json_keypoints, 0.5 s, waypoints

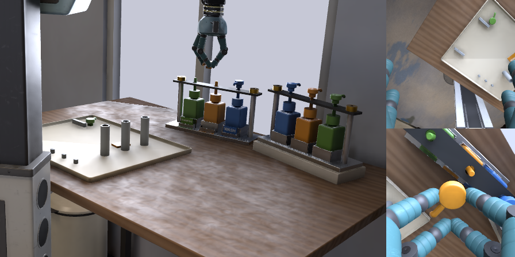R 518 -389 225, 0 0 -100, 25 -97 0, 21, tips 19 -17 130, 19 21 131, -19 5 131, -19 -5 131. L 472 144 452, 0 0 -100, 0 -100 0, 112, tips 19 66 131, 19 -66 131, -19 -66 131, -19 66 131. Base. Camera -1075 -464 478, 96 7 -28, 9 -99 6
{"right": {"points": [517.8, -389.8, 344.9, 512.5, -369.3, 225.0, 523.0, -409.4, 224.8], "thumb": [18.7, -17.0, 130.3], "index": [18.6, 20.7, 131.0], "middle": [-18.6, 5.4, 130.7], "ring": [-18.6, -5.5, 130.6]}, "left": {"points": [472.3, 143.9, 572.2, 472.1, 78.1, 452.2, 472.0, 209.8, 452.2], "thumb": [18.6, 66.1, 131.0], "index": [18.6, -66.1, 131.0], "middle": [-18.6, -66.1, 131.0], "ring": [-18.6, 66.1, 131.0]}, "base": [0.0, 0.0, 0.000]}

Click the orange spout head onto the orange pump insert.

{"right": {"points": [525.3, -420.5, 349.5, 521.9, -407.6, 229.5, 528.4, -433.5, 229.5], "thumb": [18.7, -8.1, 127.3], "index": [18.6, 4.4, 125.3], "middle": [-18.6, -10.5, 122.8], "ring": [-18.6, 10.3, 122.6]}, "left": {"points": [472.4, 145.1, 572.0, 472.1, 79.3, 452.0, 472.0, 211.0, 452.1]}, "base": [-0.2, -0.4, 0.000]}
